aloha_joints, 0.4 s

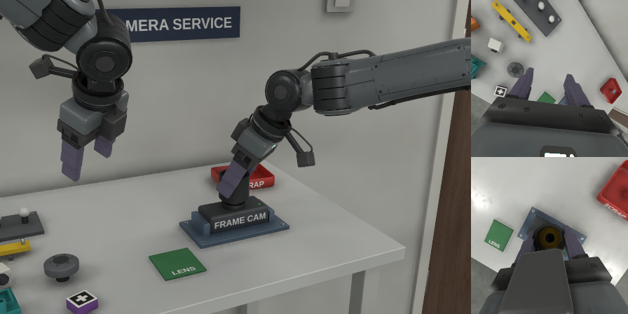R joints -13 0 -31 89 3 -49 -12, 367 18 888, 39 31 -87, 62 -78 0, 55. L joints 39 64 -96 118 -11 -56 -44, 354 279 976, 47 5 -88, 53 -82 23, 62. Torso joints 669. Base. Camera -474 452 1270, 84 -44 -33, -46 -89 2
[0.686, 1.124, -1.682, 2.062, -0.184, -0.972, -0.762, 0.66, -0.219, 0.001, -0.549, 1.549, 0.052, -0.849, -0.212, 0.58, 0.669, 0.000, 0.000, 0.000]

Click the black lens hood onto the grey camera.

[0.685, 1.124, -1.683, 2.060, -0.181, -0.971, -0.764, 0.66, -0.206, -0.021, -0.529, 1.459, 0.043, -0.780, -0.226, 0.48, 0.670, 0.000, 0.000, 0.000]
